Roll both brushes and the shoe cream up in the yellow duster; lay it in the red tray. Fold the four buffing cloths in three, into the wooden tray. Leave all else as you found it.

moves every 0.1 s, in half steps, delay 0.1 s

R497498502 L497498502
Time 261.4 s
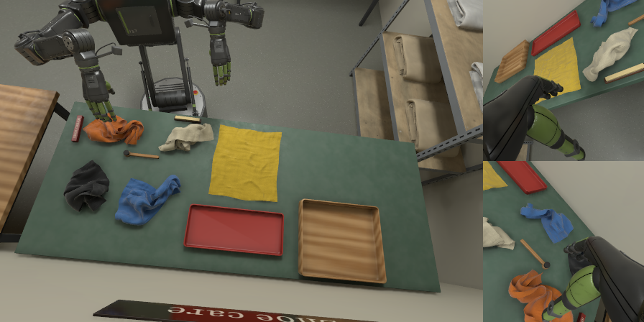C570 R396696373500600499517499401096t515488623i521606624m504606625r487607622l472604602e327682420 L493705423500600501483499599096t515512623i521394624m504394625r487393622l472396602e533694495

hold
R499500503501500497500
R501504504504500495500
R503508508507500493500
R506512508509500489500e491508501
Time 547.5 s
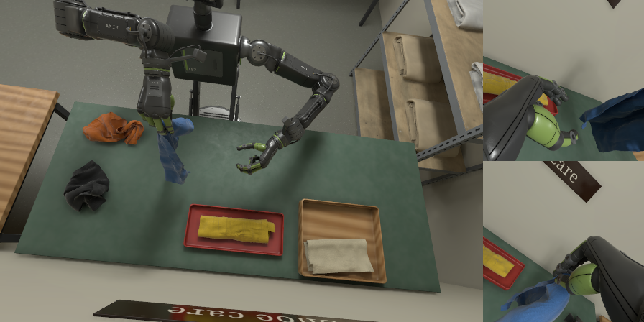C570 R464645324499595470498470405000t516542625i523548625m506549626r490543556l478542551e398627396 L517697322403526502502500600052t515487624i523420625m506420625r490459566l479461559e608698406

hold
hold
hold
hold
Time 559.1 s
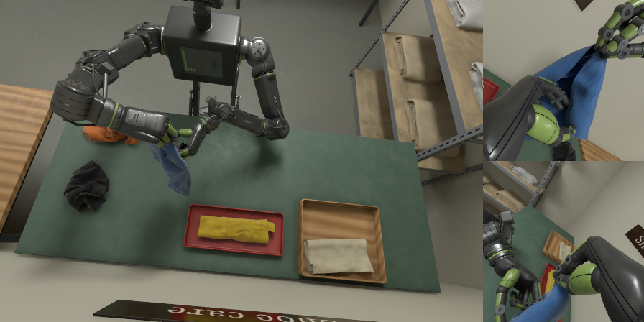C570 R465645319531595497594469489000t515542625i523546624m506550627r490543556l478542551e406650375 L455677323402505481481500598033t515477624i524429625m506429625r490460566l479461560e557719365

hold
hold
hold
hold
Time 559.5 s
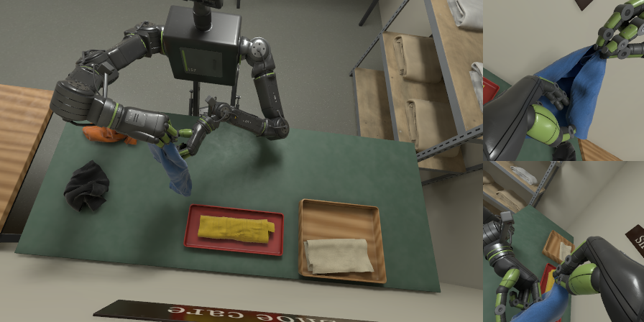C570 R465645319531595497594469489000t515542625i523546624m506550627r490543556l478542551e406650375 L455677323402505481481500598033t515477624i524429625m506429625r490460566l479461560e557719365

hold
hold
hold
hold
hold
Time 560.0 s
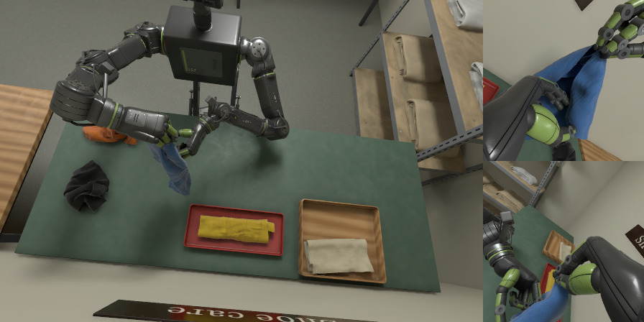C570 R465645319531595497594469489000t515542625i523546624m506550627r490543556l478542551e406650375 L455677323402505481481500598033t515477624i524429625m506429625r490460566l479461560e557719365

L504498502501506502500t500507500i500493500m500493500
L506500501501512502500t500511500i500489500m500489500
L506500501498516501500i500491500
L506500501498518501500m500495500
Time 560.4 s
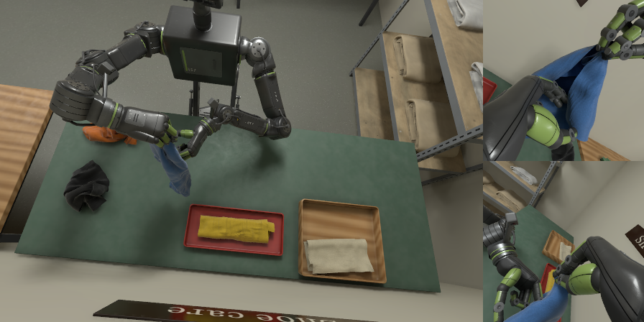C570 R465645319531595497594469489000t515542625i523546624m506550627r490543556l478542551e406650375 L455677323401504489489500599051t515486625i524420625m506420625r490460566l479461560e561718366

L506500501500518500500
L503500501500518500500
L501500502498518501500
L500500500498518501500e527470501
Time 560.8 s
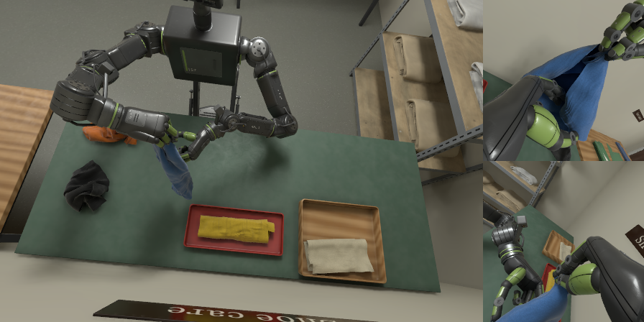C570 R465645319531595497594469489000t515542625i523546624m506550627r490543556l478542551e406651375 L456678323400503503503500600054t515488625i524419625m506419625r490460566l479461560e567714367

L499500498500518500500
L499500498500518500500
L496500498500518500500
L494498495500520500500
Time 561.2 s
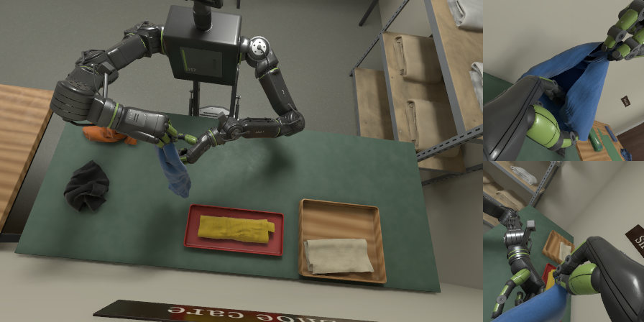C570 R465645319531595497594469488000t515542625i523546624m506550627r490543556l478542551e406650375 L456678323401503517517500599054t515488625i524419625m506419625r490460566l479461560e572706366

L489500495499520498500e506446488
L493498493500516500500
L493496493500512500500
L495496496500510500500
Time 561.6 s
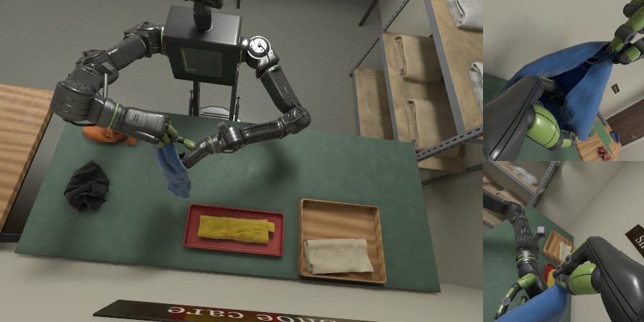C570 R465645319531595497594469489000t515542625i523546624m506550627r490543556l478542551e406650375 L455678320404503529529500596054t515488625i524419625m506419625r490460566l479461560e572697364

hold
L498498504
hold
hold
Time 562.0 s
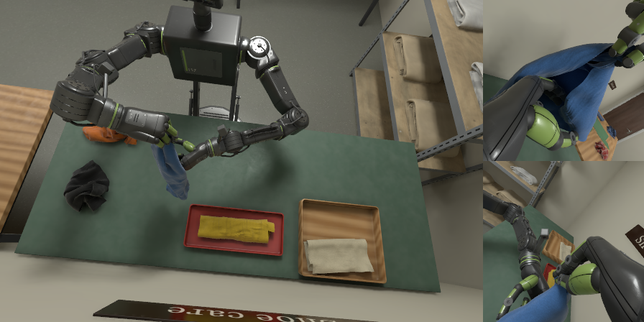C570 R465645319531595497594469489000t515542625i523546624m506550627r490543556l478542551e406650375 L454678320405503531531500595054t515488625i524419625m506419625r490460566l479461560e571699364

hold
hold
hold
L498498504
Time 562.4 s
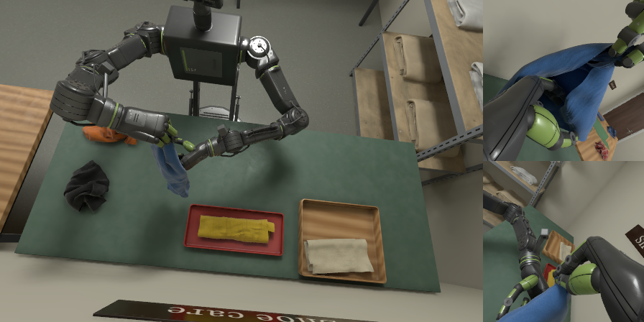C570 R465645319531595497594469489000t515542625i523546624m506550627r490543556l478542551e406650375 L454678320405503531531500595054t515488625i524419625m506419625r490460566l479461560e571699364

hold
hold
hold
hold
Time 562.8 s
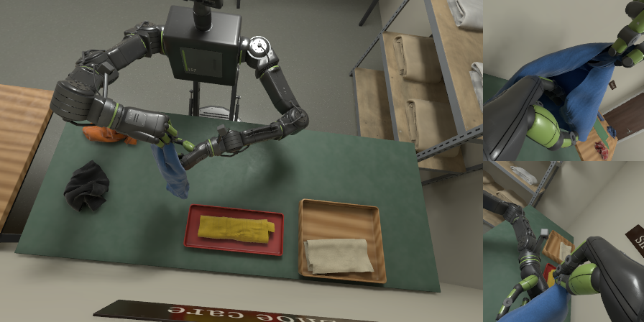C570 R465645319531595497594469489000t515542625i523546624m506550627r490543556l478542551e406650375 L454678320405503531531500595054t515488625i524419625m506419625r490460566l479461560e571699364

hold
hold
hold
hold
